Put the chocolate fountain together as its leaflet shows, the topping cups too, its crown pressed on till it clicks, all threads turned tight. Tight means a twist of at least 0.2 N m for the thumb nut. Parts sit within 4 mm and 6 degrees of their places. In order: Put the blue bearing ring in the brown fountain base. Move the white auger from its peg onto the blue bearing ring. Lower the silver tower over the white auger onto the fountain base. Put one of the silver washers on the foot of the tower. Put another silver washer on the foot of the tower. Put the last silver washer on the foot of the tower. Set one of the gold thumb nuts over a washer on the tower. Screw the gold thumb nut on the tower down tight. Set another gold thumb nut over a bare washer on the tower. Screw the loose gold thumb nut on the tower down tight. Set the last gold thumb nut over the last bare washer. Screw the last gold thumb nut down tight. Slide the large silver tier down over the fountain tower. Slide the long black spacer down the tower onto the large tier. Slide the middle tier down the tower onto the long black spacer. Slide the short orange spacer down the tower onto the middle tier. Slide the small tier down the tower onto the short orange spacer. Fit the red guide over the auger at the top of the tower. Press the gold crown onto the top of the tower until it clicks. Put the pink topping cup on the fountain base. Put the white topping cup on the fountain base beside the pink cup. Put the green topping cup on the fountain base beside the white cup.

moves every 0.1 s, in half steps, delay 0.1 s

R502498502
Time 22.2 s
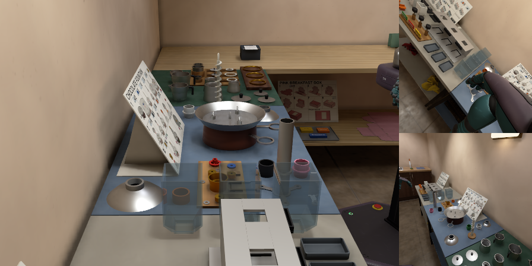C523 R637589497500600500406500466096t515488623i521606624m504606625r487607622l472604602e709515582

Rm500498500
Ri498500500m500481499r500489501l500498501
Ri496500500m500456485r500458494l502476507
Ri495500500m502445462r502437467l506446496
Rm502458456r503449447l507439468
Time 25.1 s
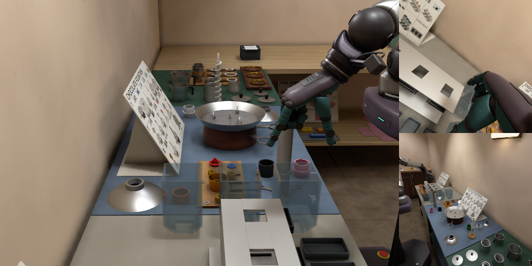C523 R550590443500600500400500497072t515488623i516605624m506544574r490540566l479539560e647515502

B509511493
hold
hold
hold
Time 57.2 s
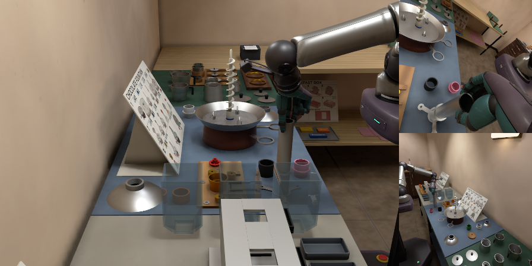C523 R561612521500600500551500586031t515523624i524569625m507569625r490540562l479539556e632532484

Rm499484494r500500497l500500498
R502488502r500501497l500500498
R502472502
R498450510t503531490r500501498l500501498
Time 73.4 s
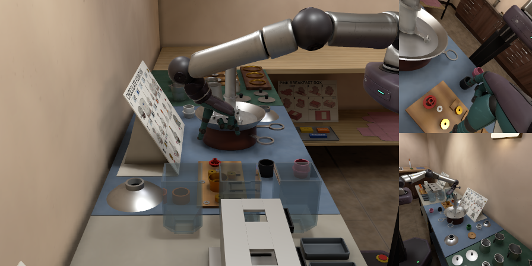C523 R517633549500600500596500527072t515488623i515606624m506544574r490540566l479539560e572551519

R504554503e500560502
R504558501e500562502
R502560500e498564502
R502552500e498556502
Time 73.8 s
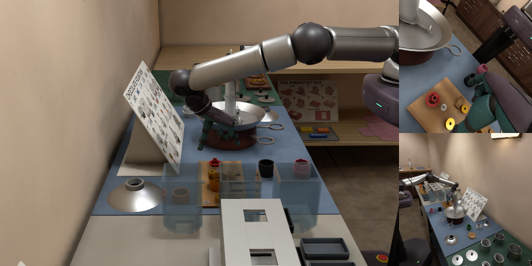C523 R517641550500600500596500527072t515488623i515606624m506544574r490540566l479539560e572558519

R502546502e497550504
R502538502e500546502
R502530502e500540502
hold
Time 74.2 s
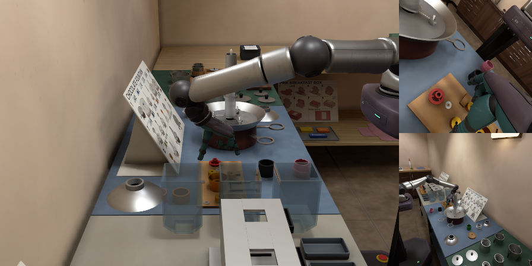C523 R517649550500600500596500527072t515488623i515606624m506544574r490540566l479539560e572567519

hold
hold
hold
hold
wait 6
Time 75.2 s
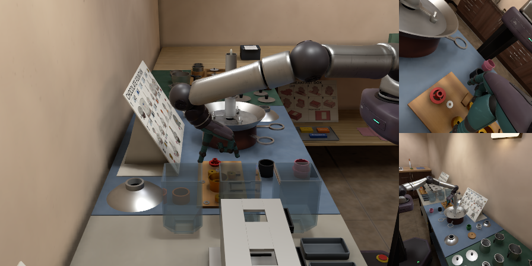C523 R517650550500600500596500527072t515488623i515606624m506544574r490540566l479539560e572569519

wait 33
Rt500503501i500494502
R501500504t500512501i499482498
R501500506
R500500508t500511500i500488493
R500498510500502500500t500509496i501488484
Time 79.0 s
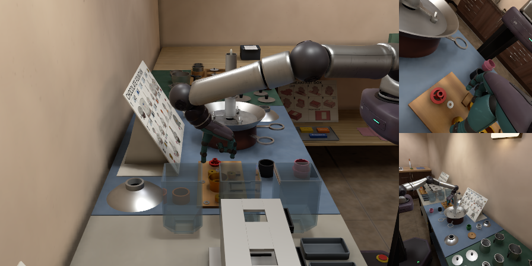C523 R517650550500600500596500527050t515500624i515587621m506544574r490540566l479539560e572569519

R500498510t500511490i501489486
R502498511t501512483i502490490
R502500509t501510486i502491498
Rt501511491i501495500
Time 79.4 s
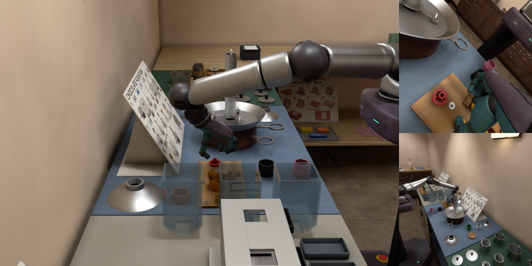C523 R517650551500600500597500526031t516513612i517574607m506544574r490540566l479539560e571569520

R501502504t500510497i500495500
R501504504t500503499i500497499
R502506502t500505499i501491497m500500498r500501498l500500498
R502506502t501500500i500499500m500499500r500501500l499500500
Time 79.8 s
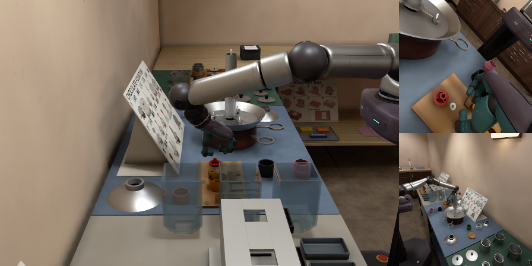C523 R517651552500600500597500526019t516522606i517568607m506544574r490540566l479539560e571569520

R502508502t501503500m500500501r500500501l500500501
R502508502t500503499i500499500m500500501r500499500l500500501
R502510502t501510497i502490496m500500497r500500497l501501498
R502510500t500501501i500501501m499500500r499500500l501500500
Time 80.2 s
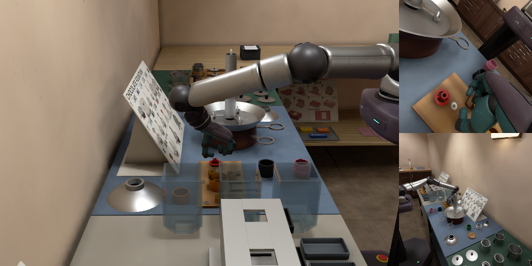C523 R517652552500600500597500526010t517528605i518563606m506543574r490540565l479539559e571570521

R502512500t500498501m500500501r500500501
R502510500l500500501
R502510502
R502508502
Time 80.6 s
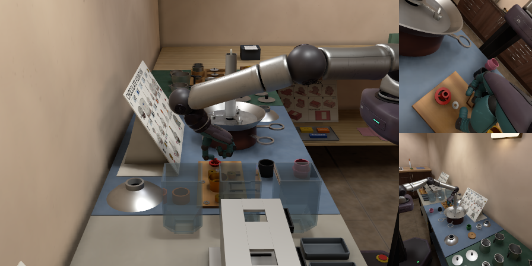C523 R517654552500600500597500526014t517526606i518567608m506543574r490540566l479539559e571572521

R502508502
R502506502
R502506502
hold
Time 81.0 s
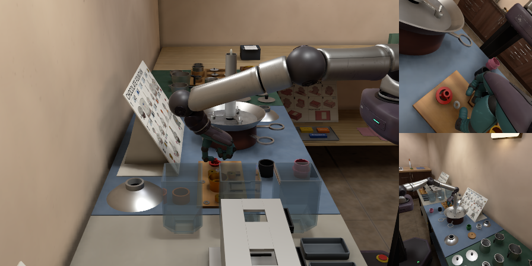C523 R517656552500600500597500526014t517526606i517567608m506543574r490540566l479539559e570572521

hold
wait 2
R504506501
R504516501
R504526501
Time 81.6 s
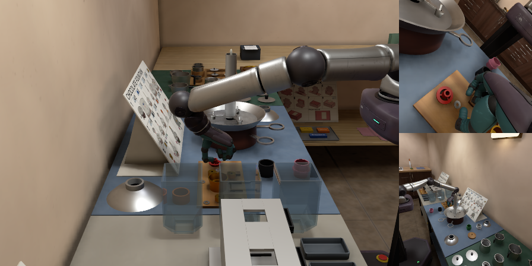C523 R517656552500600500597500526014t517526606i517567608m506543574r490540566l479539559e570573521

R502534502
R502534502
R502532502
R502522502
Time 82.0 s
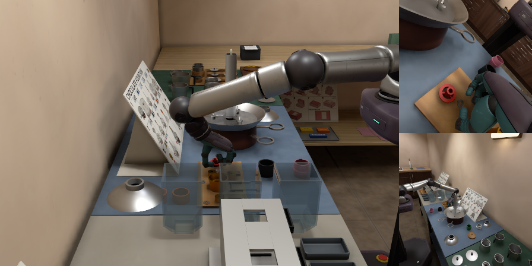C523 R517662552500600500597500526014t517526606i517567608m506543574r490540566l479539559e570576522

R502514500
hold
hold
hold
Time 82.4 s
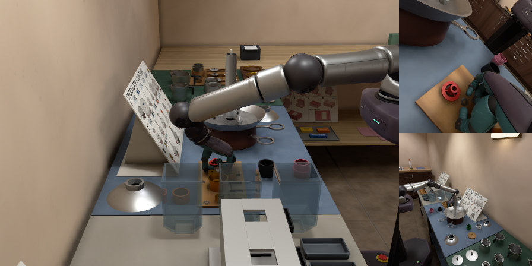C523 R517664552500600500597500526014t517526606i518567608m506543574r490540566l479539559e569578523

R502500502t500505500i500495500
hold
Ri500495500
Rt500502500i500495500
Ri500495500
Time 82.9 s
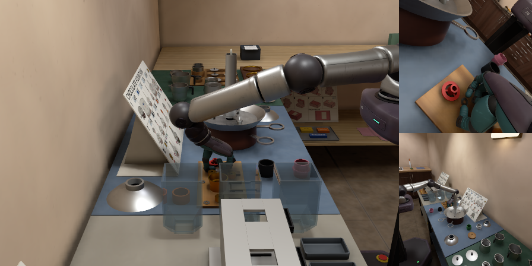C523 R517664552500600500597500526008t517530606i518563608m506543574r490540566l479539559e569578523

Rt500502500i500495500
Ri500498500
Rt500501499i500498499m500500499r500500499
Rt501503498i501497498m500500497r500500497l500500497
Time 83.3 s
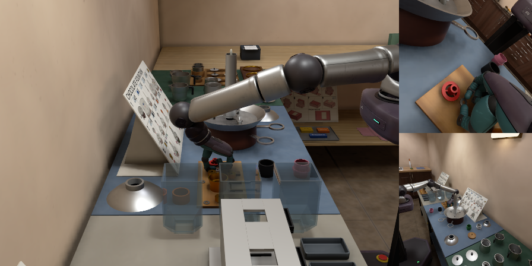C523 R517664552500600500597500526005t517532607i518559608m506543574r490540566l479539559e569578523

hold
Rt500504498i501495498m500500497r500500497
Rm500500497r500500497l501501498
Rm500500497l501501498
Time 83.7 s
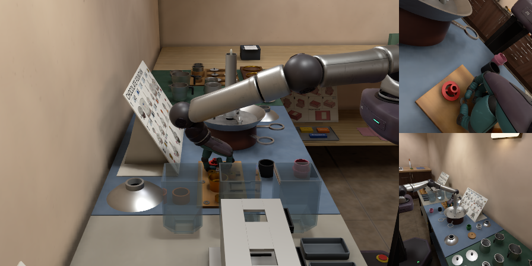C523 R517664552500600500597500526004t518532606i518559608m507543570r490540562l479540556e569578523

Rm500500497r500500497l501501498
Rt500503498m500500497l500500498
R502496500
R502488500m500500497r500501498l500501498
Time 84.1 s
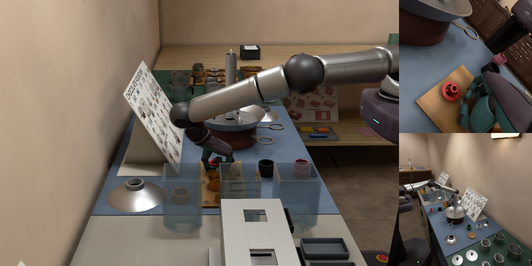C523 R517664552500600500597500526004t518532607i518559608m507544567r490540559l479540554e569578523

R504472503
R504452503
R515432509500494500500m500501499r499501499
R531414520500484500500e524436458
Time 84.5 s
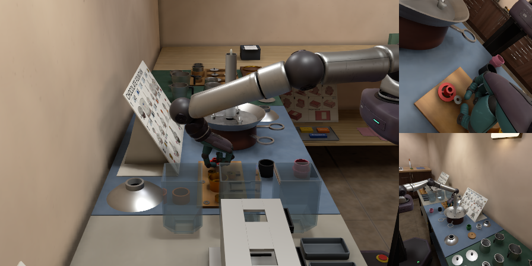C523 R517658552500600500596500526000t518535605i519555606m507544564r490541558l479541552e570573521

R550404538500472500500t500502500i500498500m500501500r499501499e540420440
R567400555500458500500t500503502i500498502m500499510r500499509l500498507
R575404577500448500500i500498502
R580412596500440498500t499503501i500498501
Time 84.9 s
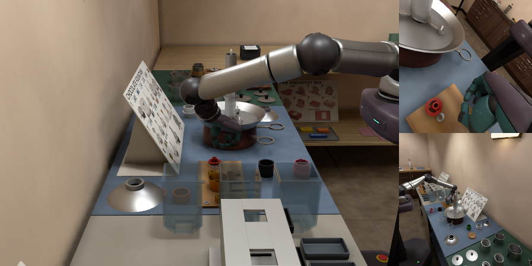C523 R524645558499600500591501541000t518537606i519553607m507543569r490540562l479540556e575563514

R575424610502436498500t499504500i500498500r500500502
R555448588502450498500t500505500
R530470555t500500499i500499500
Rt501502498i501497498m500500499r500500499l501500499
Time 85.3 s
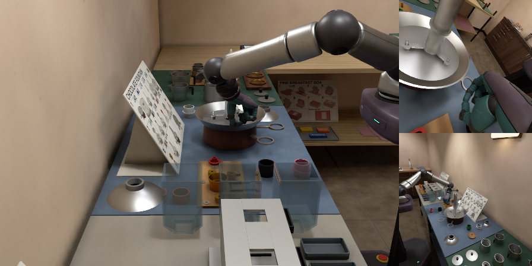C523 R535634573500600499575501566000t517540607i519552608m507543574r490540566l478539559e584549507

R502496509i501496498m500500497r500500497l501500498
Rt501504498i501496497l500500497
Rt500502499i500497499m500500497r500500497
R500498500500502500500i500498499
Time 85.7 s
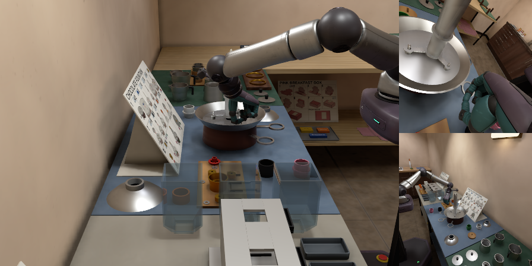C523 R535633574500600500573500569000t518540606i520551607m507543571r490540563l478540556e585548507

R493496497500510500500t500498500i499503500m499500500r500500499l501500500
R481498490500522500500t500492501i499511500m500500502r500500502l501500502
R465504481500538500500t500488501i498516500m500499503l500500502
R447514468500552500500t500488502m500500502r500500502
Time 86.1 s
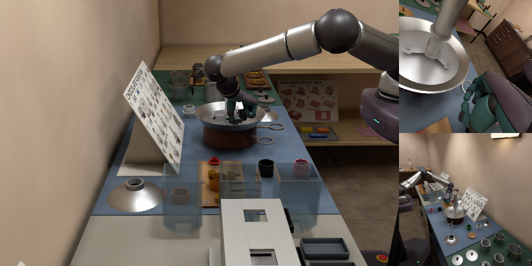C523 R533633573500600500579500562004t517533607i518560608m507543572r490540564l479539558e582550509

R432528453498564500500m500500502r500500502l500500502
R422544439498570502500t500497499m500501502
R425558433498568502500
R433566434498558500500
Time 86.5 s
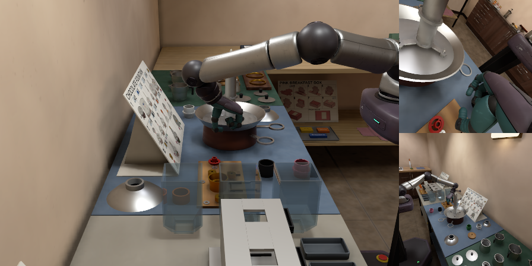C523 R521639564500600501595500530015t517526607i517567608m507543574r490540566l479539559e573560520

R452572450498542500500
R470572466498526500500
R487568483498514502500
R495560493
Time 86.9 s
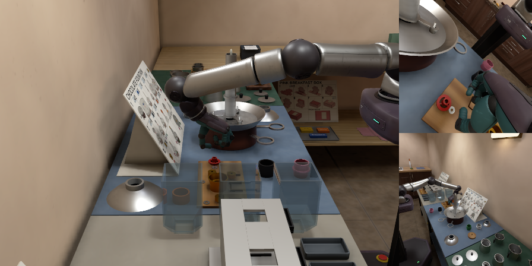C523 R515649557501600501599499512015t517526606i517567608m507544574r490540566l479539559e568569527

R500540498
hold
hold
hold
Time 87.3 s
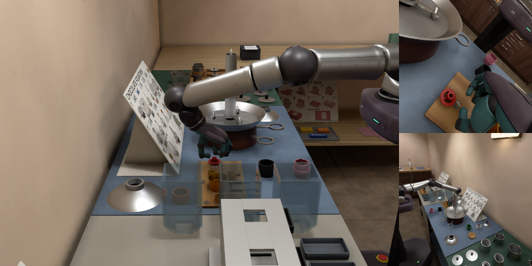C523 R514655557500600500599500511015t517526606i517567608m507544574r490540566l479539559e567574530

R502500502
hold
R502504502
R502512502
R502522502
R502532502
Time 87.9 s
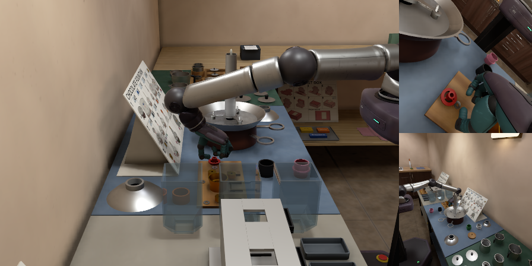C523 R514657557500600500599500511015t517526606i517567608m507544574r490540566l479539559e567575530

R502536500
R502534500
R502526500
R502518502
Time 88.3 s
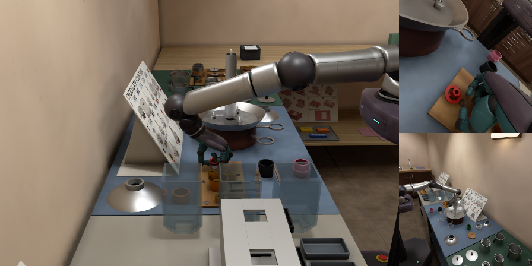C523 R514662557500600500599500511015t517526606i517567608m507544574r490540566l479539559e567578531

hold
R502504500
hold
hold
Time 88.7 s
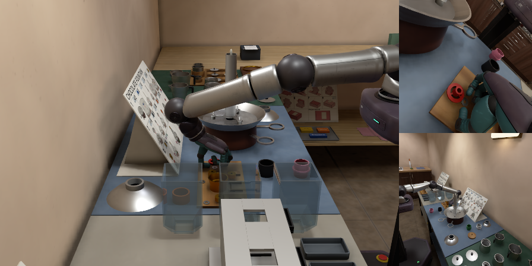C523 R514664557500600500599500511015t517526606i517567608m507544574r490540566l479539559e566580532

hold
Rt500505500i500495500
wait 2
Rt500502500i500495500
Ri501495500
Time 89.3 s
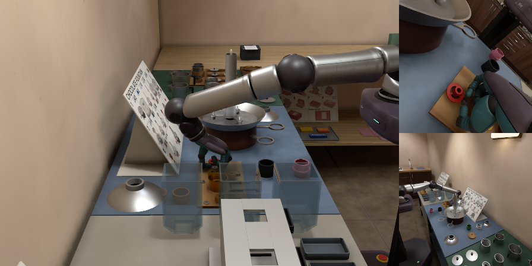C523 R514664556500600500599500511008t517531606i518563607m507544574r490540566l479539559e566580532

Rt500502500
Rt500503500i500495500
Rt500501499i500499499m500500499
Rt501503498i501497498m500500497r500500497l500500498
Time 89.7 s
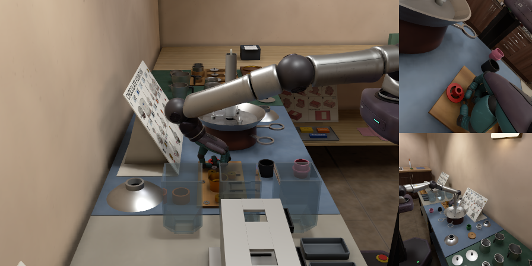C523 R514664557500600500599500511005t517531607i518559608m507544574r490540566l479539559e566580532

hold
Rt501504498i501495498m500500497r500500497l501500497
Rt500504498m500500497r500500497
Rm500500497l501501498
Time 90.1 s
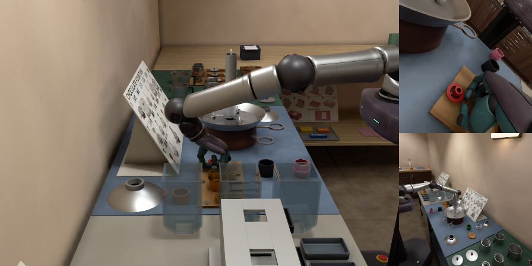C523 R514664556500600500599500511005t518532607i519560608m507544570r490540562l479539557e566580532

Rm500500497r500500497l500500498
hold
Rm500500497r500501498l500500498
hold
hold
